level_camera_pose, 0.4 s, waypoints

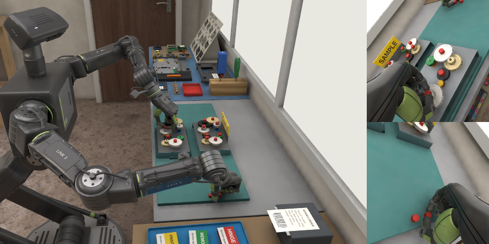R 128 706 773, 0 100 0, 56 0 83, 2, tips 18 33 106, 19 58 108, 6 43 73, -10 41 65, -21 39 59. L -56 657 1107, -1 100 0, -91 0 41, 2, tips 18 -34 106, 18 -57 108, 7 -46 63, -10 -43 56, -22 -42 51. Base. Camera 715, 1 49 87, 100 -2 0
R532676443500600500556500583002t500500500i500500500m500500500r500500500l500500500 L486664527499600500409500541002t500500500i500500500m500500500r500500500l500500500 B500500500

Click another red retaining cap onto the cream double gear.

R532676443500600500556500583000t501505498i501494497m500500496r500500496l501500496 L486664527499600500409500541000t500495498i501506497
